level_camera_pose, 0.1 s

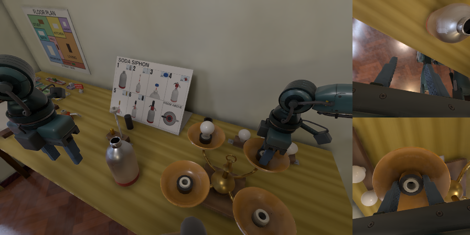R 271 394 303, 0 100 1, -45 1 -90, 43. L -274 321 240, 0 100 0, 98 0 -18, 54. Base. Camera 530, 0 63 77, 100 0 0
R568599326500600501455501410043 L432580310500600500598500482054 B500500500

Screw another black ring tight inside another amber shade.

R568599326500600501456501410058
